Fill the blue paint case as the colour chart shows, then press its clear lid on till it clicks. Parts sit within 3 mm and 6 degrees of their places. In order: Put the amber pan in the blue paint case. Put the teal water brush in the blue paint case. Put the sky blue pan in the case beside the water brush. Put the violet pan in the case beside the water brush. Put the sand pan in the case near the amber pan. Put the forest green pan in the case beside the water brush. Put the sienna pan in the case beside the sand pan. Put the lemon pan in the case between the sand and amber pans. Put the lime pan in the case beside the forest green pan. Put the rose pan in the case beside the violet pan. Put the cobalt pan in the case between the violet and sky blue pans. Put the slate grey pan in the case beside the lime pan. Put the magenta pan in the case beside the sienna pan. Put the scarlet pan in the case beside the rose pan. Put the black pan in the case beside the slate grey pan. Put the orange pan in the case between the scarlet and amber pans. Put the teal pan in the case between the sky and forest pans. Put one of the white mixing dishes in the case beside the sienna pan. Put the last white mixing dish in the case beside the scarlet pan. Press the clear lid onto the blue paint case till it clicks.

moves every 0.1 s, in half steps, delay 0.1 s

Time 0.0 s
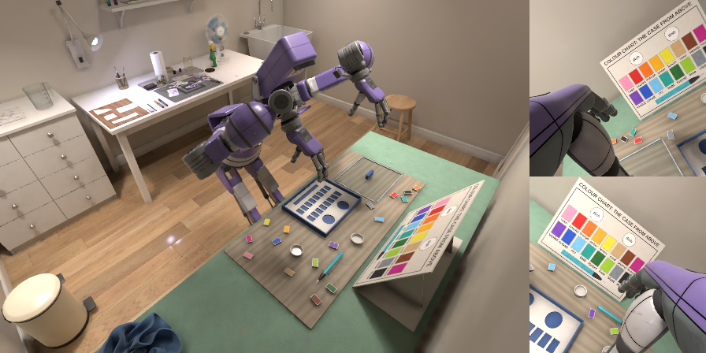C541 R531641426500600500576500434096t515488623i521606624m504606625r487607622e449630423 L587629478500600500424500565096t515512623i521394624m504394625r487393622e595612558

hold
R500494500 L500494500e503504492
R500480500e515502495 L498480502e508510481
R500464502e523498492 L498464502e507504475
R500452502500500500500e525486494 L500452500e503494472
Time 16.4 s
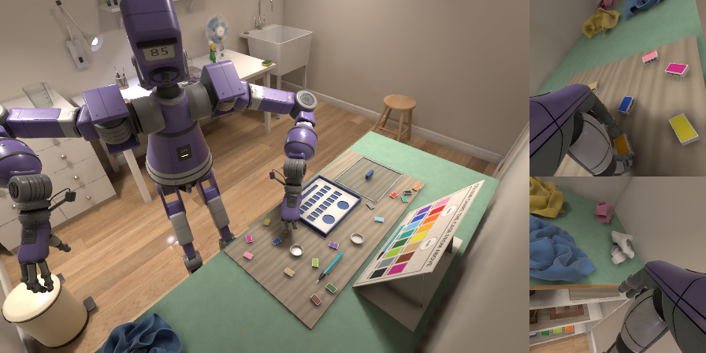C541 R357666355500600500510500401096t515488623i521606624m504606625r487607622e301599430 L515706419500600500514500599014t515474624i516433625m506456571r490460563e533633511

L500488500t500494499i500506499m500500497r500500497
L502474500m500500497
L508460505500492500500t501494499i501506499m500500497r500499497
L517456512500482500500t500496499i500503499m500500497
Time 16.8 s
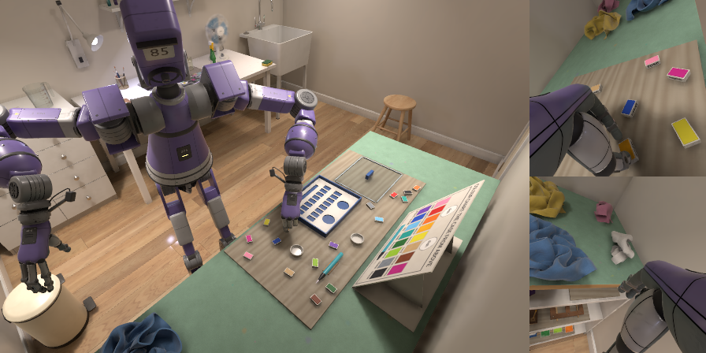C541 R357666355500600500510500401096t515488623i521606624m504606625r487607622e301599430 L515702419500600500513500599007t515469623i516437624m506456567r490460560e534631512

L530462523500474500500i500503500m500499498
L543472532500468500500t499501501i499499501m500500508r500501508
L552488539500466500500t500502501i500498501r500501507
L560496544500464500500t500503502i500498501r500501507
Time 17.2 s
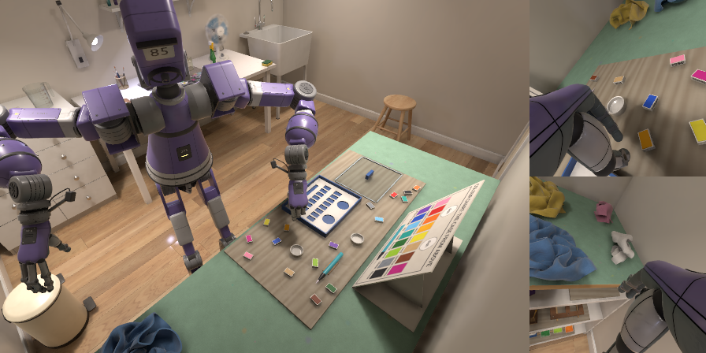C541 R357666355500600500510500401096t515488623i521606624m504606625r487607622e301599430 L522695425500600500493500600005t515467623i516439625m507457569r490460562e533626518

L560500544500466500500t500500501i500501500r500500502
L537500528500478500500t500501501i499499501
L513502509t500497500i500501500
Lt500500499
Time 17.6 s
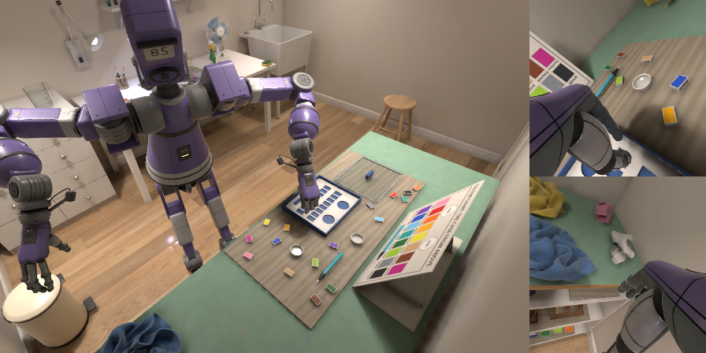C541 R357666355500600500510500401096t515488623i521606624m504606625r487607622e301599430 L532695432500600500473500596007t515469625i515437626m506456574r490460566e531620526

Lt500500499i500501500
Lt500503500i500499500
L492500495500506500500t500508500i499493500
L483502488500516500500t500513501i500488500
L466504479500526500500
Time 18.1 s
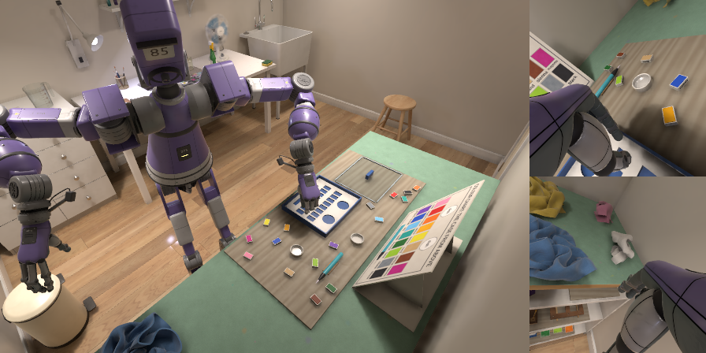C541 R357666355500600500510500401096t515488623i521606624m504606625r487607622e301599430 L531695432500600500475500597009t515470624i516436625m506456574r490460566e532620525

L451506469500534500500i500493500
L441508464500536500500
L441510464500536500500
L453512471500532500500
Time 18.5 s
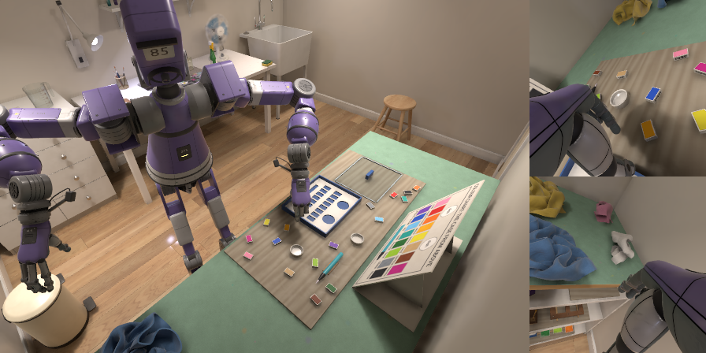C541 R357666355500600500510500401096t515488623i521606624m504606625r487607622e301599430 L522696426500600500497500600025t515481625i515426625m506456574r490460566e533625520

L468512481500524500500
L483512490500514500500
L494510497
L500508500
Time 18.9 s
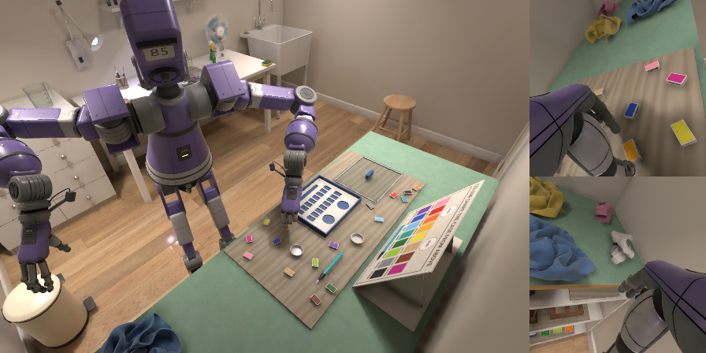C541 R357666355500600500510500401096t515488623i521606624m504606625r487607622e301599430 L514699421501600500516500599026t515482625i515425625m506456574r490460566e533629515

hold
hold
hold
L502514500500500502500
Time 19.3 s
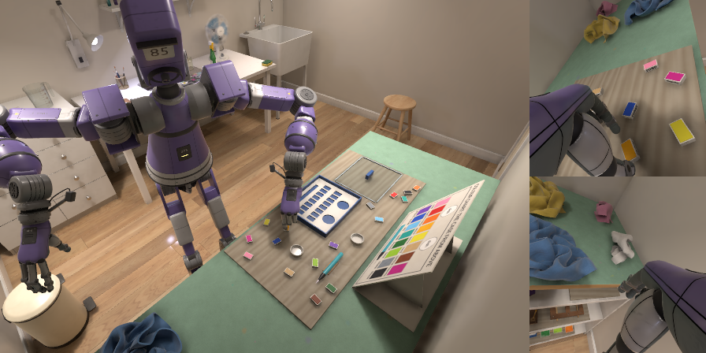C541 R357666355500600500510500401096t515488623i521606624m504606625r487607622e301599430 L514700421500600500516500599026t515482625i515425625m506456574r490460566e533630514

L504530500
L502532500
L500524500500502500500
L498514500
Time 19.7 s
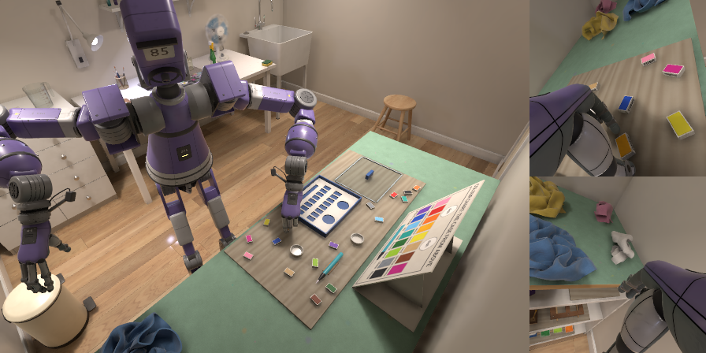C541 R357666355500600500510500401096t515488623i521606624m504606625r487607622e301599430 L515705421499600500516500599026t515482625i515425625m506456574r490460566e533632514

hold
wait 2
Lt500492500i500505500
Lt500487500i500511500
Li500512500
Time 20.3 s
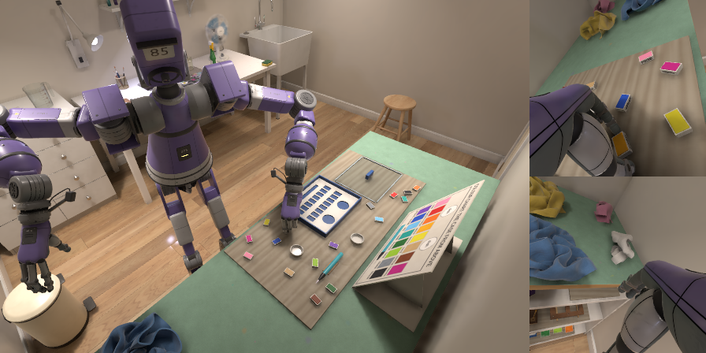C541 R357666355500600500510500401096t515488623i521606624m504606625r487607622e301599430 L515706421499600500517500599022t515478625i515427625m506456574r490460566e533633513

Lt500495499i500504499
Lt501493498i501506498m500500497r500500497
hold
L500494500t501490498i501509499m500500497r500500497
L500480500m500500497r500500497
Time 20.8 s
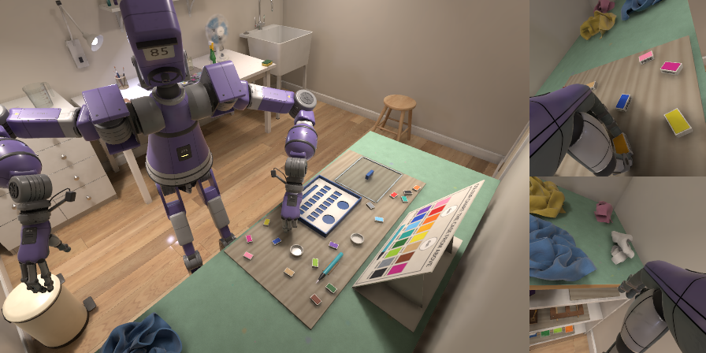C541 R357666355500600500510500401096t515488623i521606624m504606625r487607622e301599430 L515706421499600500517500599014t515473625i515432625m506456572r490460564e533633513

L504466502500494500500
L511456507500486500500t500492498i501509498m500500497r500500497
L523458516500478500500
L536468526500472500500m500500497r500499498
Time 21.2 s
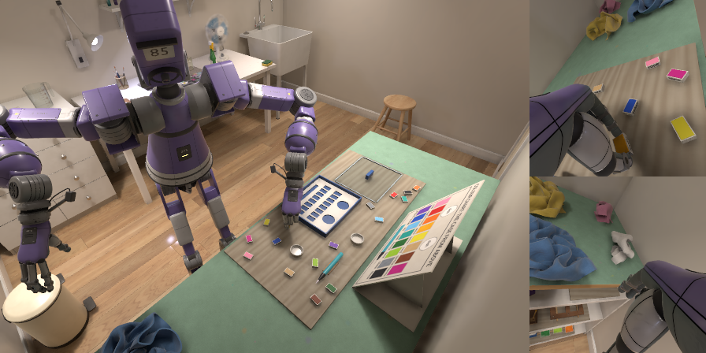C541 R357666355500600500510500401096t515488623i521606624m504606625r487607622e301599430 L516700422500600500512500599013t515472625i515432626m507456569r490460561e533629515

L549480535500466500500
L556492540500464500500
L562498544500464500500m500499498r500499499
L564500544500464500500
